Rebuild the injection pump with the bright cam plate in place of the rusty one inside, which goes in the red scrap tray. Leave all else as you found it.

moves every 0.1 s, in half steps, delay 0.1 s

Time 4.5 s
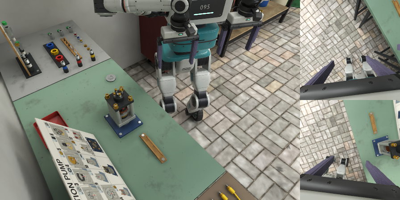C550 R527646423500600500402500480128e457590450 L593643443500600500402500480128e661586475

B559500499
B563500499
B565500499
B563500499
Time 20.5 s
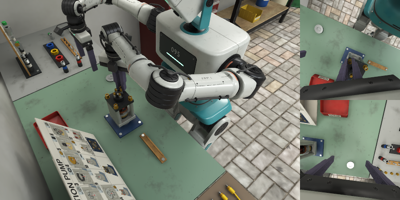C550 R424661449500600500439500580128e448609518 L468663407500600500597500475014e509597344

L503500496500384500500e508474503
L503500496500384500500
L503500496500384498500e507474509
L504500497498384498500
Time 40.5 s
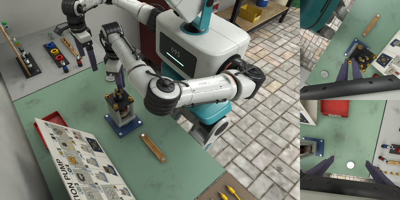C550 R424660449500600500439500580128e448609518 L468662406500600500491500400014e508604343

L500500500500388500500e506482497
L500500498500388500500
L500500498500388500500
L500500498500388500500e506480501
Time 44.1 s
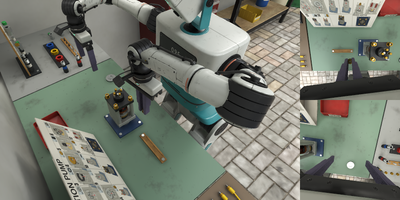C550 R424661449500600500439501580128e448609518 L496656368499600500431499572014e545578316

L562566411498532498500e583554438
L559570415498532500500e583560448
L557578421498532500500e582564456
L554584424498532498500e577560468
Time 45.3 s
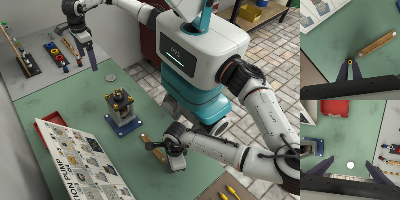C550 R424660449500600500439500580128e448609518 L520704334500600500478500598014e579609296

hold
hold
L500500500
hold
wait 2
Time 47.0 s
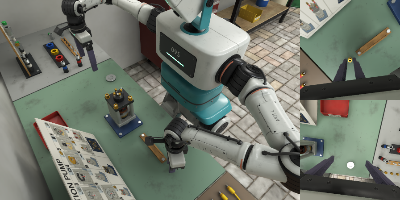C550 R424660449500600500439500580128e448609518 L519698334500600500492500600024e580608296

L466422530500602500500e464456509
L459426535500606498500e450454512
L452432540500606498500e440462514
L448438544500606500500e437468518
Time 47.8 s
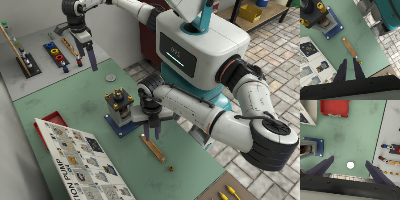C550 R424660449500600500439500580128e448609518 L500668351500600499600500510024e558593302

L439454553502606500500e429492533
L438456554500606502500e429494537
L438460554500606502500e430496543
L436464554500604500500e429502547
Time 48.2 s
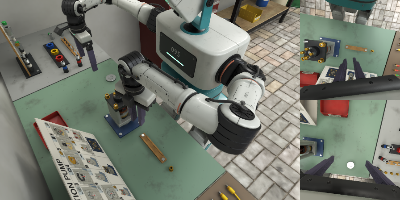C550 R424660448500600500439500580128e448608518 L486658363500600500576500435024e542591310

L434470556500604500500e431506551
L432474558502606502500e432508556
L434488556502602502500e438514554
L441504551500594502500e445518553
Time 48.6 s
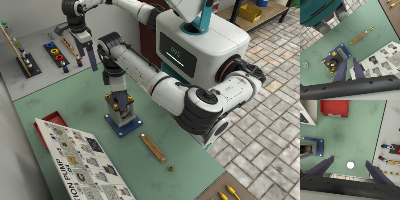C550 R424660449500600500439500580128e448609518 L472652375500600500508500400024e527591321

L459522535500570502500e461522535
L480536518500544502500e480526512
L496530503502522502500e492520499
L500512500502508500500e501506496
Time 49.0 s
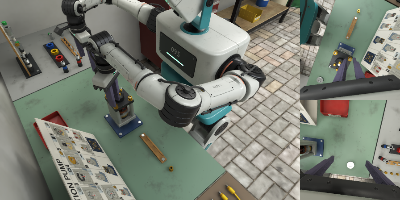C550 R424661449500600500439500580128e448608518 L465657382500600500463500407024e518596329

L500502500
hold
hold
L500508500
L502518500
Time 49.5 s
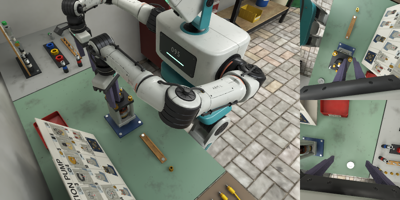C550 R424661449500600500439500580128e448608518 L464658382500600500462500408024e518597329

L502524500
L500524498
L500516498
L500506500
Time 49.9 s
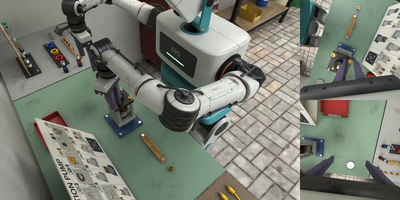C550 R424661449500600500439500580128e448608518 L465662382500600500462500408024e517599328

hold
hold
L500500500500500500476
hold
hold
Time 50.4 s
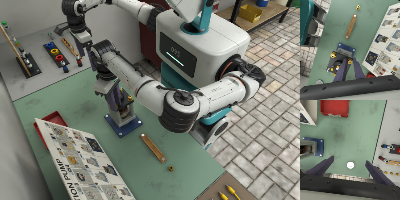C550 R424661449500600500439500580128e448608518 L465663382500600500462500408024e517600328

hold
hold
hold
L500500500500482500500
L500500500500436500500
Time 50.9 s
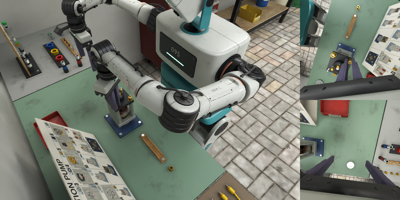C550 R424661449500600500439500580128e448608518 L465663382500600500463500407014e517600328

L500500500500396500500e503480504
L500500500500382500500
L500500500500380500500e505478505
L500500500498380500500
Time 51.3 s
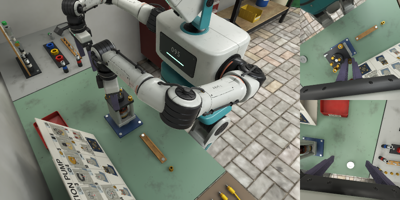C550 R424661449500600500439500580128e448608518 L465663382500600500536500407014e518597328

L500500498500380500500e505476507
L500500498500380500500
L500500498500380500500e505476509
L500500498500380500500
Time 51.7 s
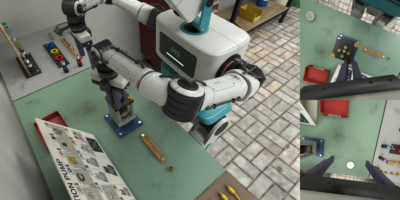C550 R424661449500600500439500580128e448609518 L465663382500600500596500471014e519592330

L500500498500380498500e507474511
L502500498500380498500
L502500498500380500500e506472513
L502500498500380500500
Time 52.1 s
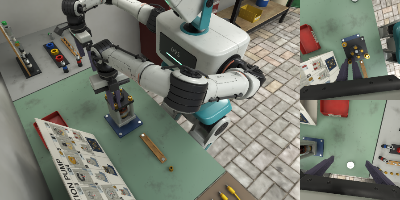C550 R424661449500600500439500580128e448609518 L464663382500600500582500557014e520587332

L502500498500382498500e508468517
L502500498500382498500
L502500498500380498500e507468521
L504500499500380498500
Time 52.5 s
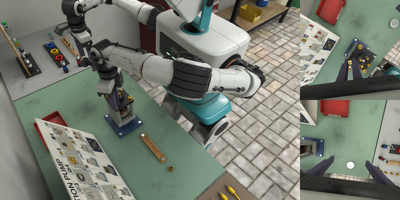C550 R424661449500600500439500580128e448608518 L464663382500600500507500600014e522580335

L504500501500380498500e509468525
L504500501500380498500
L504500501500380498500e510468532
L504500501500380498500
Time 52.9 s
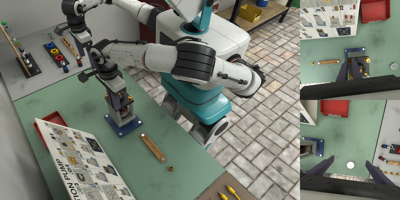C550 R424661449500600500439500580128e448608518 L464663382500600500426500568014e524574341

L502500500500382500500e505482523
L502500502500382500500e501494508
L502500502500398500500
L502500502500444500500
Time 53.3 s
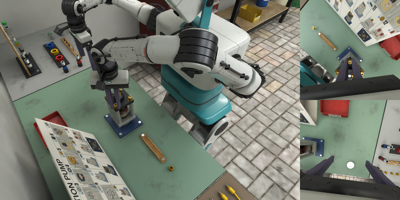C550 R424660448500600500439500580128e448609518 L465663382500600500401500486014e525569345

hold
hold
L500500502500502500510
L500500502500500500509
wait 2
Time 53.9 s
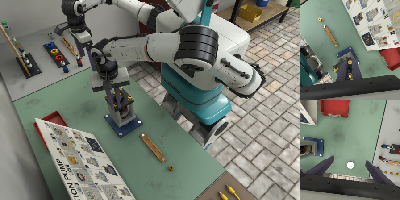C550 R424661448500600500439500580128e448608518 L465663382500600500404500471014e525568346

hold
hold
L500500498500504500500
L500500498500540500500
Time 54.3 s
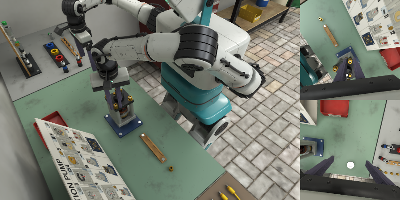C550 R424661449500600500439500580128e448608518 L465663382500600500404500471023e525568347

L500500500500586500500
L500500500500610500500
L500500500500616500500e490532470
L500500500500616500500
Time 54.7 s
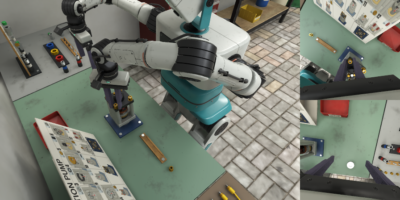C550 R424661449500600500439500580128e448608518 L465663382500600500403500524023e524573341

L500500500500616500500e491530479
L500500498500616500500
L500500500498616500500e492526485
L500500500498616500500
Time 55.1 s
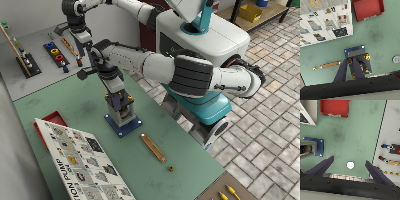C550 R424661449500600500439500580128e448609518 L465663382500600500456499590023e522580335

L500500500500616500500e492528487
L500502500500614500500
L500500500500616500500e494526487
L500500500500616500500
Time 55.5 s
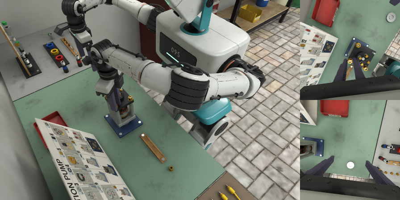C550 R424661449500600500439500580128e448609518 L465663382500600500540500592023e521586332

L500500500500616500500e493522493
L500502500500616500500
L500500500500616500500e495520495
L500500500500616500500
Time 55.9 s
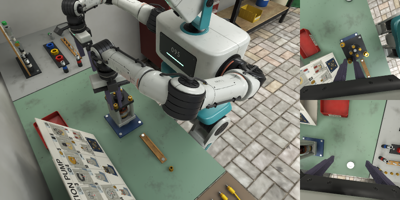C550 R424661449500600500439500580128e448609518 L465663382500600500596500528023e519592330

L498500500500616502500
L500500500500616502500e495518495
L500500500500616500500
L500500500500616500500e496514497
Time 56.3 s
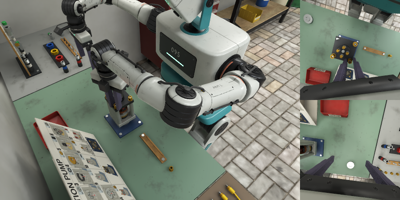C550 R424660448500600500439500580128e448609518 L465663382500600500583500444023e518597329

L500502500500616500500
L500500500500616502500
L500500500500612500500e496514499
L500500500500576500500
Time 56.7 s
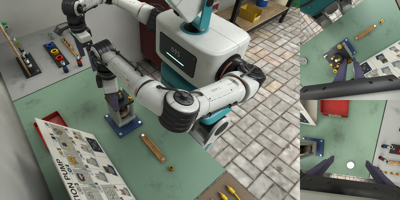C550 R424661449500600500439500580128e448608518 L465663382500600500511500401023e517601328

L500500500500532500500
hold
hold
L500500502500498500477
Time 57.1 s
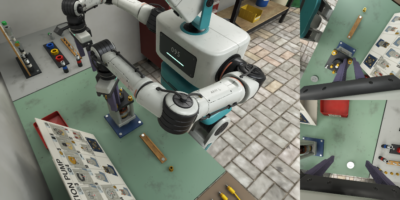C550 R424661449500600500439500580128e448609518 L465663382500600500476500403023e517602328

hold
L500500500
hold
hold
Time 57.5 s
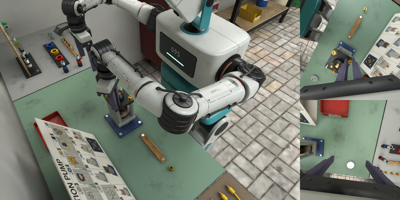C550 R424661449500600500439500580128e448608518 L465663382500600500477500403014e517601328

hold
L500500500500498500500
L500500500500462500500
L500500500500414500500e504486501
L500500500500390500500
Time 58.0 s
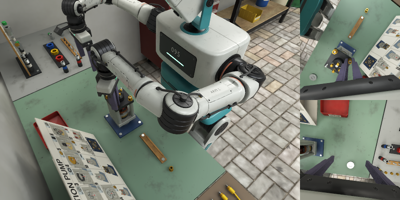C550 R424661449500600500439500580128e448608518 L465663382500600500488500401014e517601328

L500500500500386500500
L500500500500384500500e506480503
L500500500500384500500
L500500500500384500500
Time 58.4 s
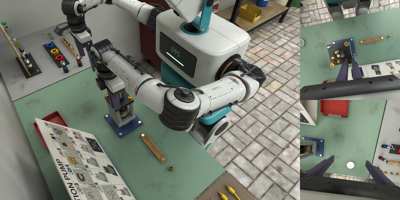C550 R424661449500600500439500580128e448609518 L465663382500600500566500425014e518597329

L500500498500384500500e505478505
L500500498500384500500
L500500498500382500500e507476505
L502500498500382500500
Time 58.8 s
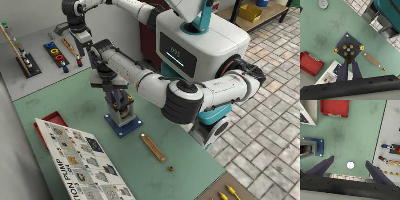C550 R424661449500600500439500580128e448609518 L464663382500600500600500502014e519593330

L502500498500384500500e507474509
L502500498500384500500
L502500500500384500500e507474511
L502500500500384500500
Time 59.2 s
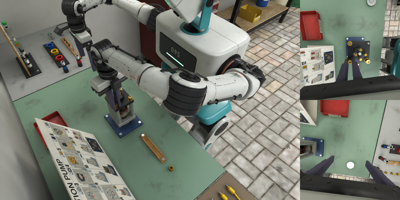C550 R424661449500600500439500580128e448609518 L464663382500600500562500579014e520588331

L502500500500384500500e508470515
L502500500500384500500
L502500500500384500500e508470517
L502500500500384500500
